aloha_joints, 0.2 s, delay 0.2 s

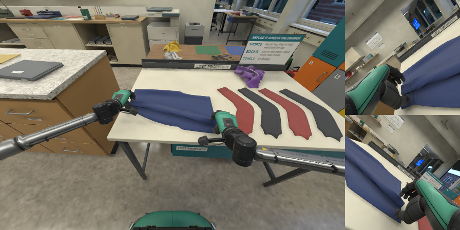R joints 72 68 -93 135 -8 -72 96, 499 -189 824, 48 -4 -87, 87 -7 49, 36, tips 15 21 124, 21 73 126, 4 73 125, -13 73 122, -28 75 109. L joints 64 59 -73 105 0 -41 80, 648 218 824, 52 -4 -85, -85 6 -52, 37, tips 15 -21 124, 21 -72 125, 4 -73 125, -13 -72 121, -28 -75 109. Torso joints 187. Base. Head 0 35. Camera 172 0 1232, 68 0 -73, 0 -100 0
[1.121, 1.024, -1.268, 1.826, 0.001, -0.708, 1.389, 0.38, 0.015, -0.021, 0.124, 0.021, -0.072, 0.125, 0.004, -0.073, 0.125, -0.013, -0.072, 0.121, -0.028, -0.075, 0.109, 1.259, 1.182, -1.628, 2.356, -0.148, -1.254, 1.680, 0.38, 0.015, 0.021, 0.124, 0.021, 0.073, 0.126, 0.004, 0.073, 0.125, -0.013, 0.073, 0.122, -0.028, 0.075, 0.109, 0.187, 0.000, 0.000, 0.000, 0.000, 0.619]

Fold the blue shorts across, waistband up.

[1.262, 1.095, -1.344, 1.927, 0.311, -0.803, 1.223, 0.38, 0.015, -0.020, 0.124, 0.021, -0.073, 0.125, 0.004, -0.073, 0.125, -0.013, -0.072, 0.121, -0.028, -0.075, 0.109, 1.351, 1.225, -1.549, 2.414, 0.242, -1.269, 1.517, 0.37, 0.015, 0.022, 0.124, 0.021, 0.073, 0.126, 0.004, 0.073, 0.125, -0.012, 0.073, 0.122, -0.028, 0.075, 0.109, 0.187, 0.000, 0.000, 0.000, 0.000, 0.619]
